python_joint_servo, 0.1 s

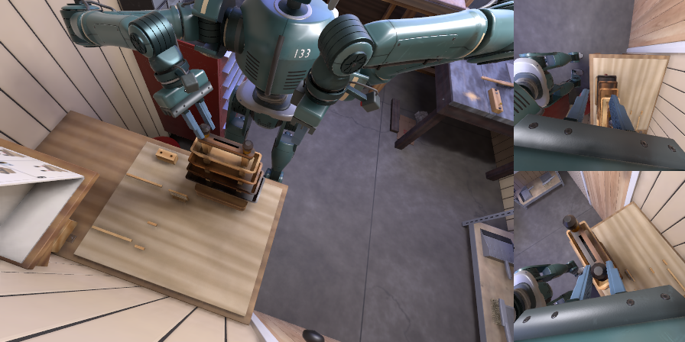R joints 97 52 -67 121 -73 80 4, 390 -101 357, 20 49 -85, 93 -36 1, 26. L joints 152 30 -120 105 -39 87 137, 352 117 414, 0 0 -100, 98 -21 0, 38. Torso joints 467. Base. Camera 682 63 828, -44 -2 -90, -30 95 12
right.servo_j([1.696, 0.905, -1.168, 2.107, -1.282, 1.403, 0.073])
right.gripper.move(0.026)
left.servo_j([2.659, 0.521, -2.087, 1.839, -0.676, 1.516, 2.392])
left.gripper.move(0.038)
torso.move(0.467)
base.move(0.000, 0.000, 0.000)

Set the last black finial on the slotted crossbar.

right.servo_j([1.688, 0.908, -1.171, 2.113, -1.289, 1.397, 0.071])
right.gripper.move(0.000)
